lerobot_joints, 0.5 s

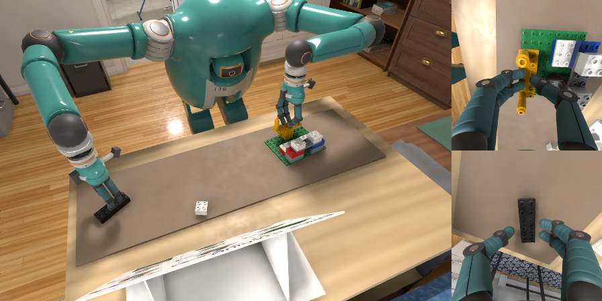R joints 91 105 -77 94 104 -75 -17, 458 -518 843, 0 0 -100, 89 46 0, 40, tips 0 -29 145, 12 28 146, -12 28 146. L joints 105 54 -67 118 -89 93 90, 422 78 858, -1 -1 -100, 100 5 -1, 7, tips 0 13 146, 12 -11 145, -12 -10 145. Torso joints 378. Base. Camera 1004 -380 1436, -67 26 -70, 41 91 -5
{"right_j1.pos": 91.5, "right_j2.pos": 105.4, "right_j3.pos": -77.0, "right_j4.pos": 94.3, "right_j5.pos": 103.6, "right_j6.pos": -75.2, "right_j7.pos": -17.1, "right_grip.pos": 32, "right_thumb_x.pos": 0.0, "right_thumb_y.pos": -29.2, "right_thumb_z.pos": 145.3, "right_index_x.pos": 11.5, "right_index_y.pos": 28.0, "right_index_z.pos": 146.3, "right_middle_x.pos": -11.5, "right_middle_y.pos": 27.7, "right_middle_z.pos": 146.5, "left_j1.pos": 105.3, "left_j2.pos": 54.1, "left_j3.pos": -66.7, "left_j4.pos": 117.8, "left_j5.pos": -88.6, "left_j6.pos": 93.1, "left_j7.pos": 89.8, "left_grip.pos": 5, "left_thumb_x.pos": 0.0, "left_thumb_y.pos": 13.0, "left_thumb_z.pos": 145.5, "left_index_x.pos": 11.5, "left_index_y.pos": -10.7, "left_index_z.pos": 145.3, "left_middle_x.pos": -11.5, "left_middle_y.pos": -10.4, "left_middle_z.pos": 145.3, "t1.pos": 377.7, "forward.pos": 0.0, "left.pos": 0.0, "turn_left.pos": 0.0}

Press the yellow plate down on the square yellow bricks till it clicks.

{"right_j1.pos": 91.6, "right_j2.pos": 105.4, "right_j3.pos": -76.9, "right_j4.pos": 94.3, "right_j5.pos": 103.6, "right_j6.pos": -75.4, "right_j7.pos": -17.1, "right_grip.pos": 32, "right_thumb_x.pos": 0.0, "right_thumb_y.pos": -29.2, "right_thumb_z.pos": 145.2, "right_index_x.pos": 11.5, "right_index_y.pos": 28.1, "right_index_z.pos": 146.2, "right_middle_x.pos": -11.5, "right_middle_y.pos": 27.5, "right_middle_z.pos": 146.4, "left_j1.pos": 105.2, "left_j2.pos": 54.0, "left_j3.pos": -66.8, "left_j4.pos": 117.8, "left_j5.pos": -88.9, "left_j6.pos": 93.0, "left_j7.pos": 90.1, "left_grip.pos": 8, "left_thumb_x.pos": 0.0, "left_thumb_y.pos": 13.5, "left_thumb_z.pos": 145.8, "left_index_x.pos": 11.5, "left_index_y.pos": -13.4, "left_index_z.pos": 147.7, "left_middle_x.pos": -11.5, "left_middle_y.pos": -13.3, "left_middle_z.pos": 147.2, "t1.pos": 377.0, "forward.pos": 0.0, "left.pos": -0.1, "turn_left.pos": 0.0}
